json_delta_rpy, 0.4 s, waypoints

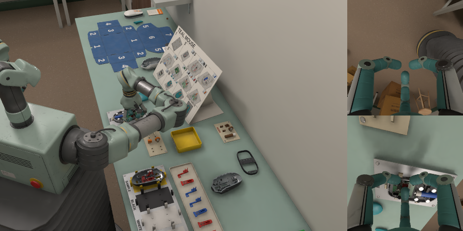R 503 -131 25, 2 -2 -100, -31 95 -3, 21, tips 0 -19 133, 16 9 132, -16 9 132. L 371 383 133, 0 0 -100, 28 -96 0, 18, tips 0 17 133, 14 -9 133, -15 -9 132. Base. Camera -545 -657 1175, 68 21 -70, 31 -95 1

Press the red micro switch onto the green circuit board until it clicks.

{"right": {"position": {"x": 0.6, "y": 0.2, "z": -1.4}, "rotation": {"roll": -0.2, "pitch": 0.2, "yaw": 0.0}, "grip": 0.20, "thumb": {"thumb_x": 0.0, "thumb_y": -0.1, "thumb_z": 0.0}, "index": {"index_x": 0.2, "index_y": 0.0, "index_z": -0.1}, "middle": {"middle_x": -10.6, "middle_y": 6.3, "middle_z": 7.9}}, "left": {"position": {"x": 0.5, "y": -0.1, "z": -0.2}, "rotation": {"roll": 0.0, "pitch": 0.1, "yaw": 0.0}, "thumb": {"thumb_x": 0.0, "thumb_y": -0.2, "thumb_z": 0.1}, "index": {"index_x": 0.6, "index_y": -0.1, "index_z": -0.1}, "middle": {"middle_x": -0.2, "middle_y": -0.1, "middle_z": 0.2}}, "base": {"forward": 0.2, "left": 0.1, "turn_left": 0.0}}
